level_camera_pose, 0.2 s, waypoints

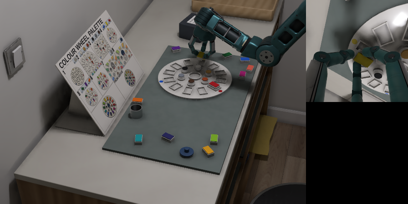R 173 1053 1804, -9 97 23, -35 19 -92, 21, tips 0 -15 149, 18 10 152, -18 10 151. Base. Camera 1121, -1 58 81, 100 3 0
R543763701491597523465519408021t500500500i500500500m500500500 B500500500

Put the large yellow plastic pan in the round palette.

R544764702495597524468521408006i490495495m509495496
